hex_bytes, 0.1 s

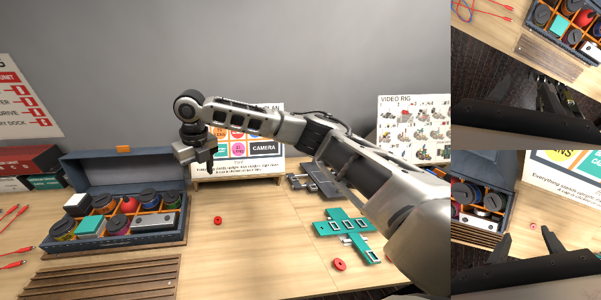R -78 316 329, -1 100 0, 80 0 60, 62. L -428 234 64, 0 100 0, 94 0 35, 62. Base. Head -20 34. Camera 507, 0 57 82, 100 0 0

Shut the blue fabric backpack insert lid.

7408E17B27FD7F984A704800800800800800800705800800800800800
